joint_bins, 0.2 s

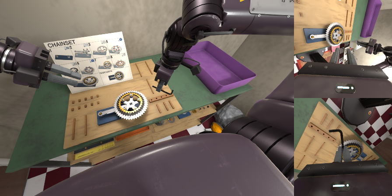R joints 142 56 -118 129 -73 35 -61, 370 -169 1054, 0 20 -98, -71 69 14, 6. L joints 143 65 -121 116 -49 51 -14, 426 127 1151, 0 -71 -71, 0 -71 71, 24. Torso joints 689. Base. Camera 122 -23 1388, 53 -19 -82, -33 -94 0

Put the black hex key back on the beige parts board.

118 126 109 141 129 97 49 0 128 128 128 128 128 128 128 57 129 128 128 128
